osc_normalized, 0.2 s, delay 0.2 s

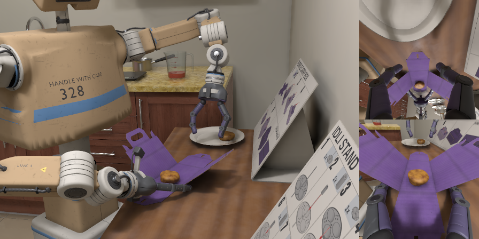R 393 -44 876, -5 93 -37, 100 5 0, 126, tips 0 -75 146, 0 74 147. L 382 211 936, 2 -34 -94, 100 5 0, 74, tips 0 46 146, 0 -45 147. Base. Camera 944 -750 1323, -54 78 -30, 83 56 -4

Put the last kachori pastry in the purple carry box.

[0.000, 0.002, -0.003, 0.000, 0.000, 0.000, -1.00, 0.000, 0.000, 0.000, 0.000, 0.000, 0.000, -0.016, 0.283, -0.005, 0.000, 0.000, 0.000, -0.17, 0.000, 0.000, 0.000, 0.000, 0.000, 0.000, 0.000, 0.000, 0.000]
